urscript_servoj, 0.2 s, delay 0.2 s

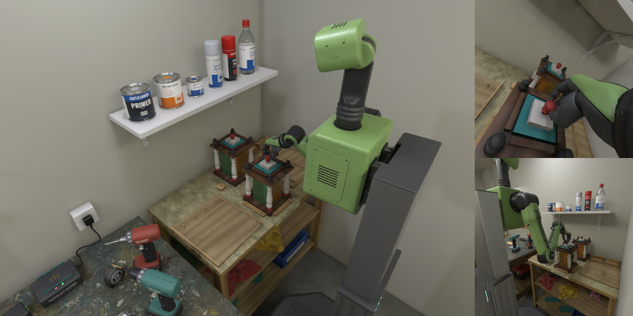R joints -1 17 134 -89 23, 451 -242 269, 15 -6 -99, 95 -27 16, 6, tips 13 41 121, 27 71 126, 5 52 121, -10 37 59. Torso joints 824. Base. Camera -173 676 1067, 54 -60 -58, -76 -64 -5
servoj([-0.0241, 0.2969, 2.3449, -1.5617, 0.4001])
rq_move(240)
set_thumb([0.013, 0.041, 0.121])
set_index([0.027, 0.071, 0.126])
set_middle([0.005, 0.052, 0.121])
set_ring([-0.010, 0.037, 0.059])
set_torso([0.824])
set_base([0.000, 0.000, 0.0000])

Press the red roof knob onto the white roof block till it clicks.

servoj([-0.0225, 0.2981, 2.3467, -1.5649, 0.4008])
rq_move(254)
set_thumb([0.020, 0.066, 0.107])
set_index([0.021, 0.046, 0.118])
set_middle([0.006, 0.052, 0.121])
set_torso([0.819])
set_base([0.000, 0.000, -0.0001])
